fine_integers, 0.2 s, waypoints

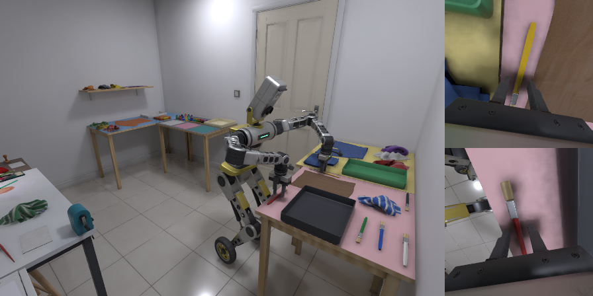R 341 -146 784, 0 0 -100, 100 8 0, 37. L 379 312 784, 0 0 -100, 5 -100 0, 37. Base. Camera 908 -1064 1429, -70 63 -34, 67 74 -2
34066,-14619,78397,21270,23115,-8,3700,37856,31169,78422,31401,846,-19,3700,0,0,0

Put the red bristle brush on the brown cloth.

34066,-14619,77397,21267,23106,1,3700,37855,31169,77322,31401,853,-7,3700,-20,0,0
